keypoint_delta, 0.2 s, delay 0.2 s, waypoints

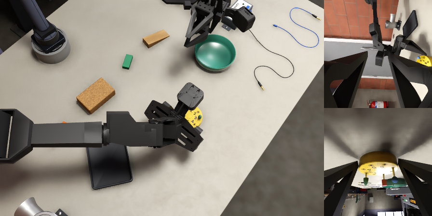R 93 786 336, 40 78 48, -77 0 64, 66. L 93 625 477, -48 0 -88, 0 100 0, 34. Camera 807, 4 90 43, 100 -4 0

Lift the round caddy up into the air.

R502499501 L501499499500500501499500501
